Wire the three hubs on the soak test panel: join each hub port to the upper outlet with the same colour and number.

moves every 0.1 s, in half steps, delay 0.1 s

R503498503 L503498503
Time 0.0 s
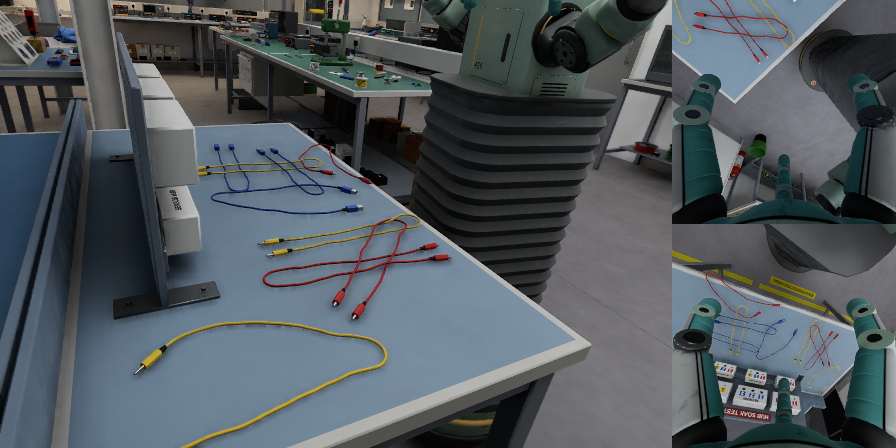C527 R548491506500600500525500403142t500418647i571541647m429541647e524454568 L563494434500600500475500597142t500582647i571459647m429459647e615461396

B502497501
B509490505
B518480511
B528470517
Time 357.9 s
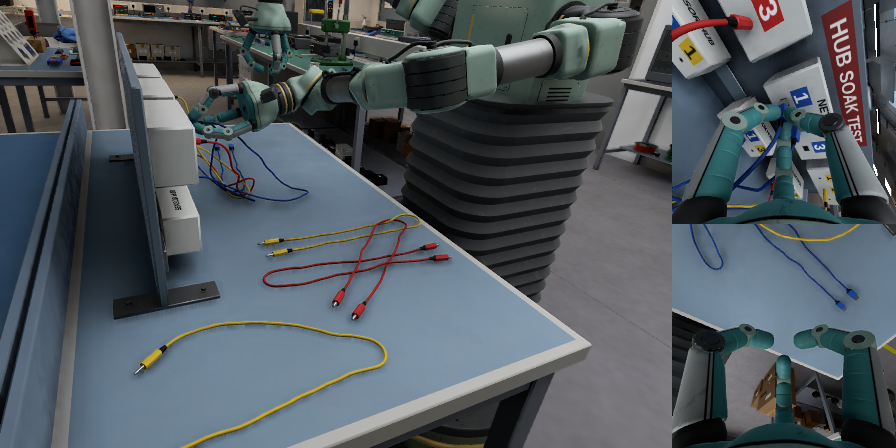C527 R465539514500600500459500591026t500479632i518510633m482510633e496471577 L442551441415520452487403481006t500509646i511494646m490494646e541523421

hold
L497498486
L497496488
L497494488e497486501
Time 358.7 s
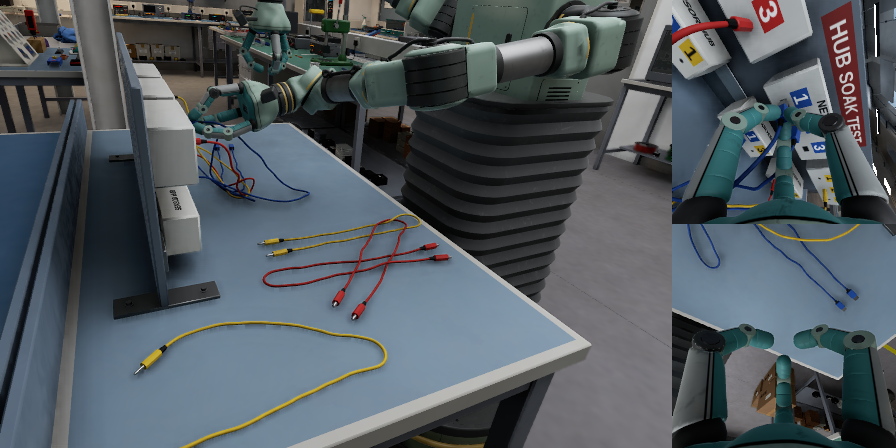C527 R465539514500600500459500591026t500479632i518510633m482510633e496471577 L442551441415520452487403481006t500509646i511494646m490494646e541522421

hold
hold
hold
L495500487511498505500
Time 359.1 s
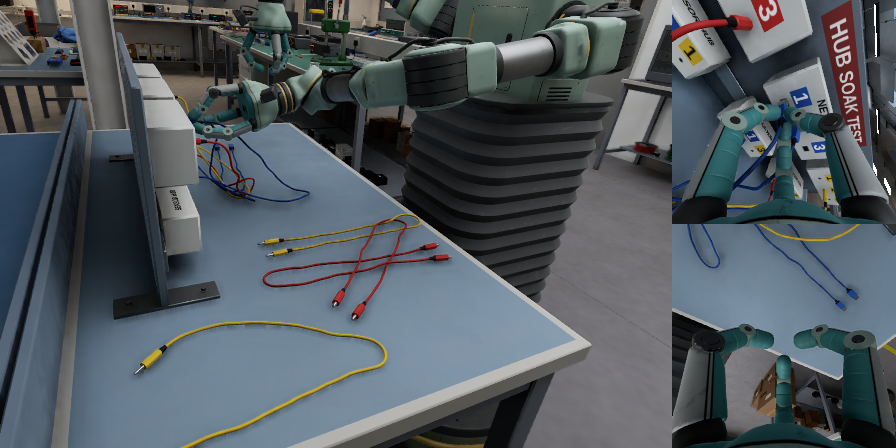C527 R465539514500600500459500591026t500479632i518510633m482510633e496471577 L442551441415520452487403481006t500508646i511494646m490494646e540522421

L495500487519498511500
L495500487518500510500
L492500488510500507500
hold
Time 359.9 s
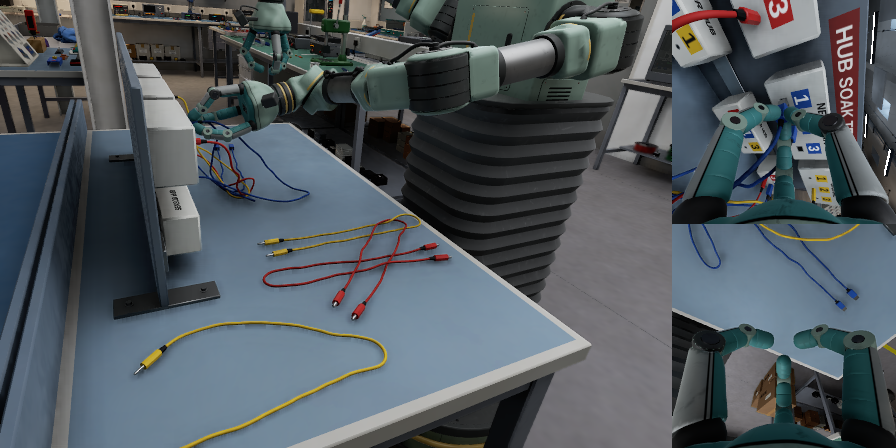C527 R465539514500600500459500591026t500479632i518510633m482510633e496471577 L442551441414521454492404472006t500508646i511494646m489494646e541523420

L498502490474500489500
L495500491467500486500
L493500491471500487500
L492498488482498492500
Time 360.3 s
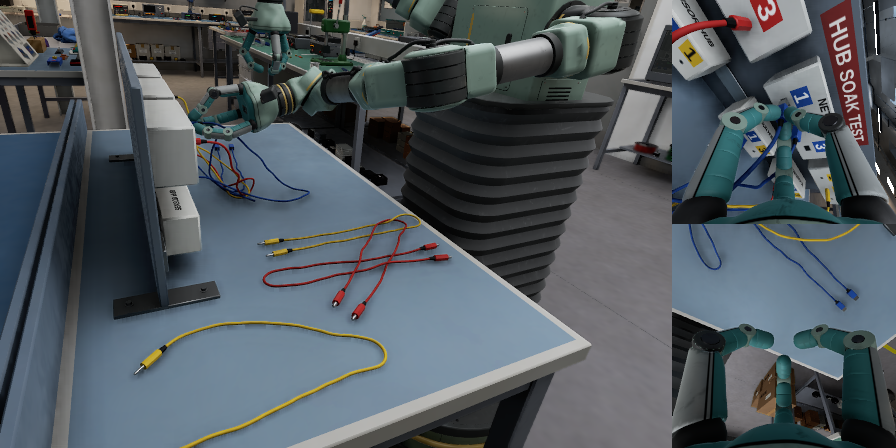C527 R465539514500600500459500591026t500479632i518510633m482510633e496471577 L442551441415520452486402485006t500508646i511494646m489494646e540522421

hold
hold
hold
L497500488519500511500
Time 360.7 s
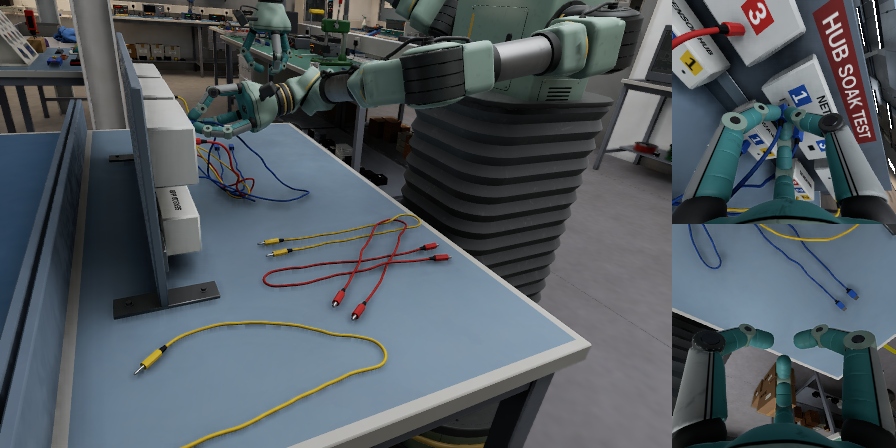C527 R465539514500600500459500591026t500479632i518510633m482510633e496471577 L441551441415519450483402491006t500508646i511494646m489494646e540522423

L499500487540500519500
L497500486551498524500
L496498485544498519500e510510482
L493498486529498513500e503502493
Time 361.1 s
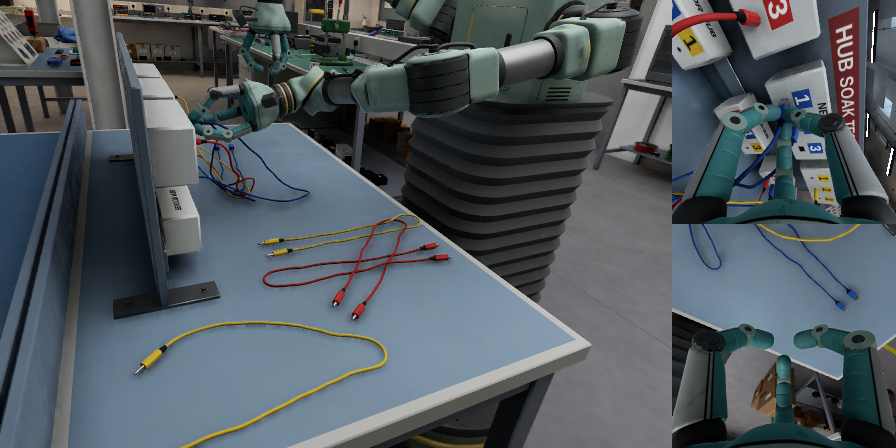C527 R465539514500600500459500591026t500479632i518510633m482510633e496471577 L442551441413521455493405470006t500508646i511494646m489494646e542524420

hold
hold
hold
hold
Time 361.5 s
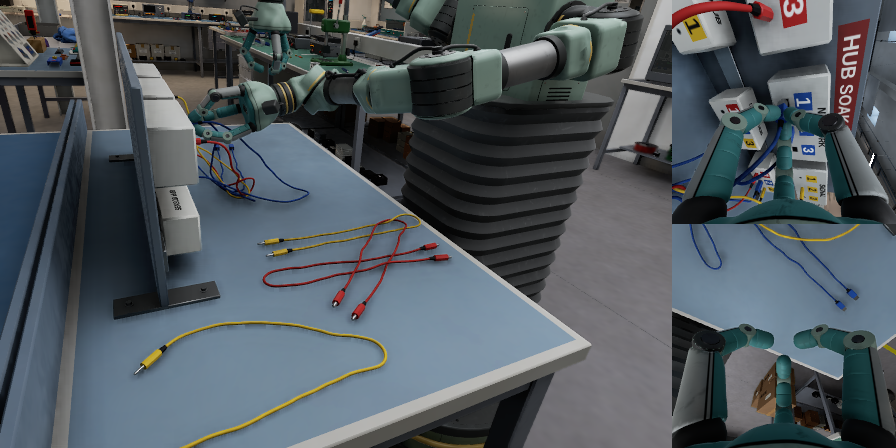C527 R465539514500600500459500591026t500479632i518510633m482510633e496471577 L442551441413522456496408461006t500508646i511493646m489494646e542524418

hold
L495498491485500496500
L495498491468500488500
L494498493448500480500
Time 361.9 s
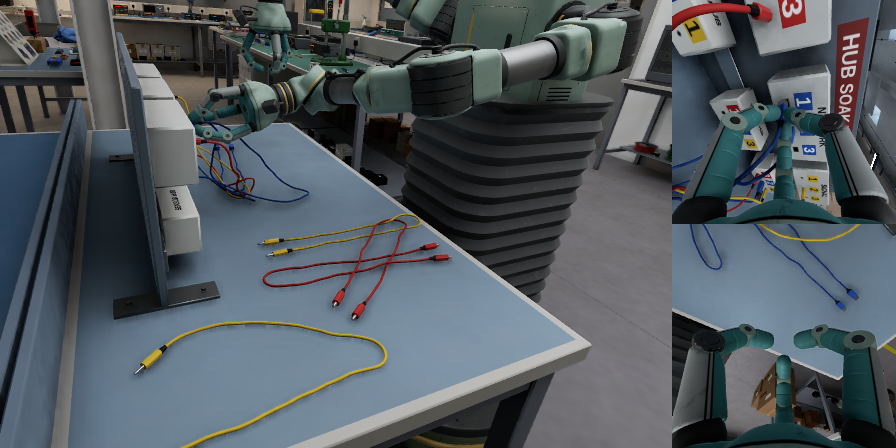C527 R465539514500600500459500591026t500479632i518510633m482510633e496471577 L442551441413522456495406465006t500508646i511493646m489494647e542524418

L494498493441500475500
L494498493447498477500
L493498491461498483500
L494496489480498491500
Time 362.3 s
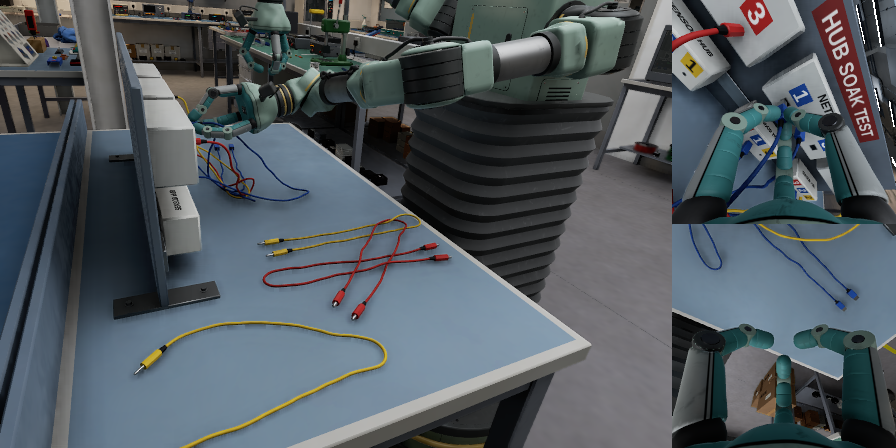C527 R465539514500600500459500591026t500479632i518510633m482510633e496471577 L441551441416519449481402496006t500508646i511493646m489495646e540522423

hold
hold
L495498487
hold
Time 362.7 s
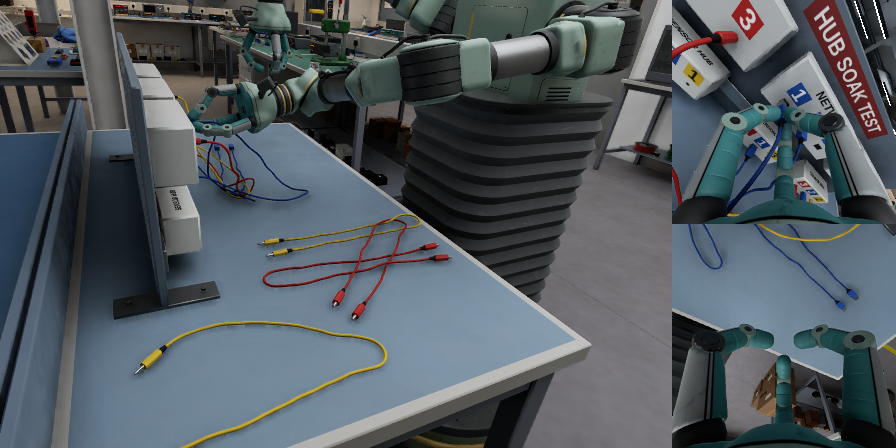C527 R465539514500600500459500591026t500479632i518510633m482510633e496471577 L441551441416518448478402501006t500508645i510493646m489495646e539521424

hold
L500498489504498502500
L506498492508498506500
L517498496518500510500
L527498503523500512500e511512479
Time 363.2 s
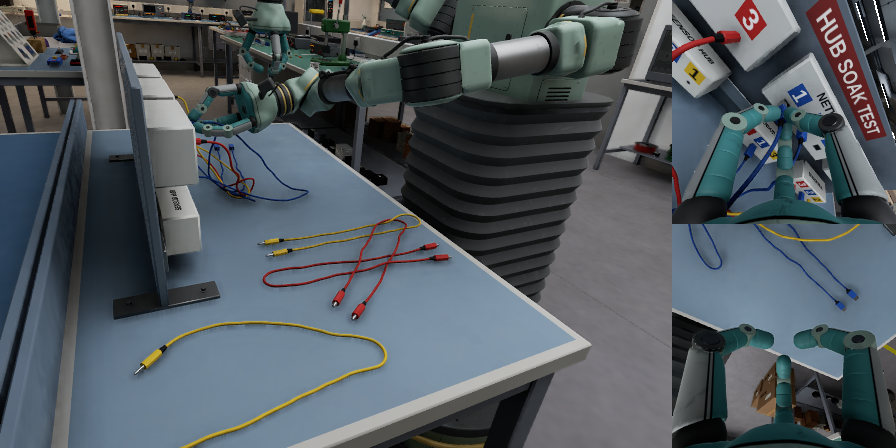C527 R464539514500600500459500591026t500479632i518510633m482510633e496471577 L442551441416518448479402498006t500508646i511493646m489495646e539521424

R504496500500498500500 L533496510525500513500e511510481
L534496512522500509500t500492496i487508493m513506492
R506496501 L526496511517500507500
L518498508509500504500
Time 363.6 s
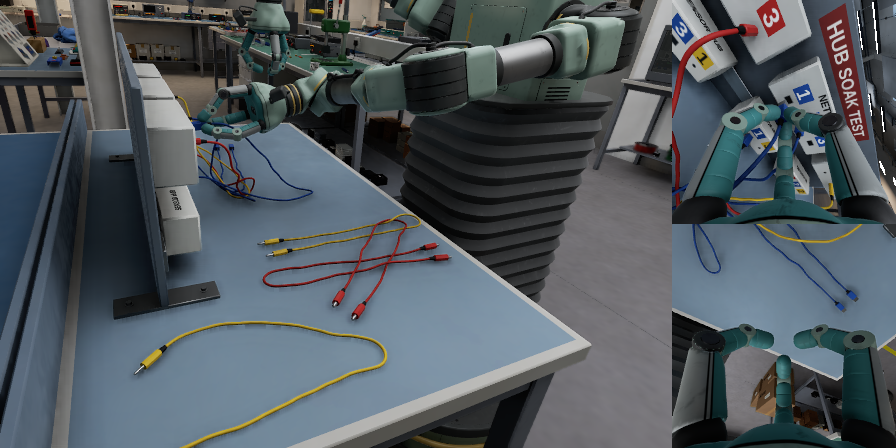C527 R464539514500600500458500591026t500479632i518510633m482510633e496471577 L446551442415520451486402484006t500508646i511493646m489495647e541523420

hold
hold
L503496497502500501500
hold
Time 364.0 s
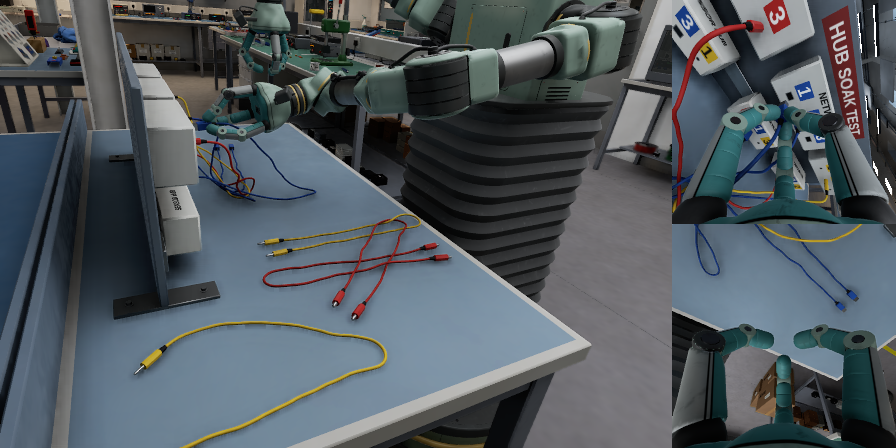C527 R464539514500600500458500591026t500479632i518510633m482510633e496471577 L447552443415520452487403482006t500509646i511493646m489495646e542524419

hold
hold
L504498500508498508500
L503498499520498515500
L505500498540498528500
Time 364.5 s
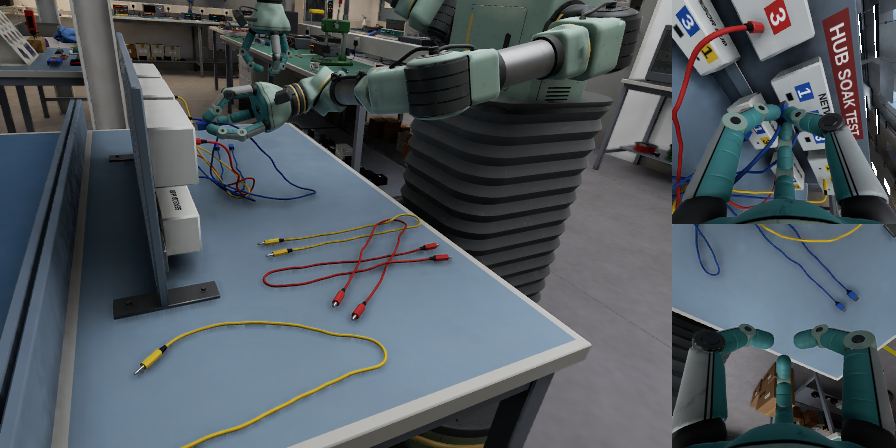C527 R464539514500600500458500591026t500479632i518510633m482510633e496471577 L448551443415520452488403480006t500509646i511493646m489495646e542524419

L506500496557498540500
L506502496571498548500
L506502496577498553500e526554485
L505500498582502553500
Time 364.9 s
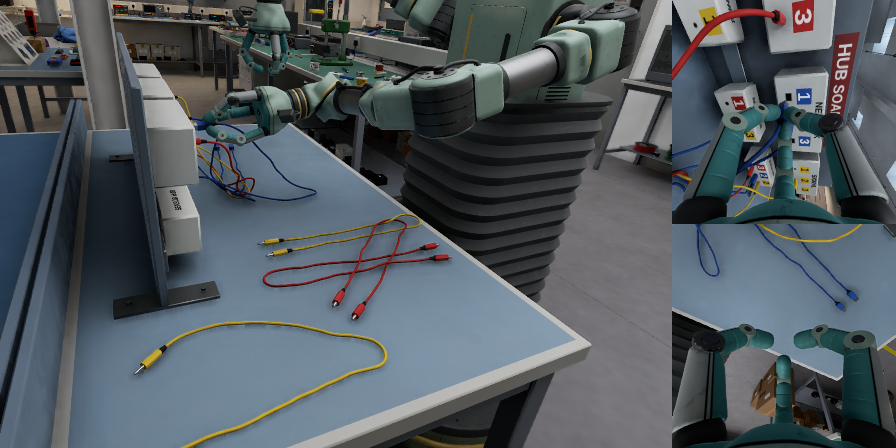C527 R464539514500600500458500591026t500479632i518510633m482510633e496471577 L448552443412516456508413452006t500509646i511493646m489495646e545532416

L505500498582504553500t500490495i485509491m515507492
L506500496580504547500t500491495i487508492m513506493
L506502496575506543500t500490495i486508492m514507492e526546496
L506500496564506534500t500491496m513506493
